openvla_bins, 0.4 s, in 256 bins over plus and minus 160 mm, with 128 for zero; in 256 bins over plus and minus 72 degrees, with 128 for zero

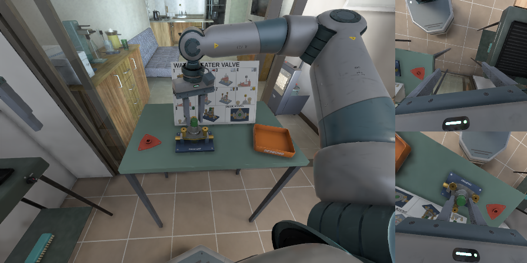R -13 -44 552, 0 73 68, -93 26 -28, 41. L -476 1 340, 0 74 68, -93 25 -28, 128. Camera 468, 0 -74 -68

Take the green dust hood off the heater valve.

128 128 128 128 128 128 82 128 128 128 128 128 128 255
